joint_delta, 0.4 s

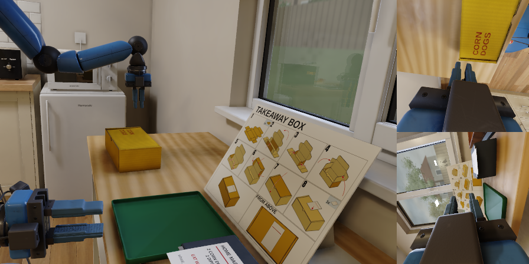R joints 75 8 64 -82 68 160, 398 -605 133, 99 -14 0, 0 0 -100, 30. L joints -8 32 77 0 -107 -85, 619 140 177, 3 -1 -100, -100 6 -4, 13. Torso joints 757. Base. Camera 364 -1090 417, 37 89 -26, 93 -37 7

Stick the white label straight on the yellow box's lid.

R499499502500499500500 L501501498501501499500 B485435538
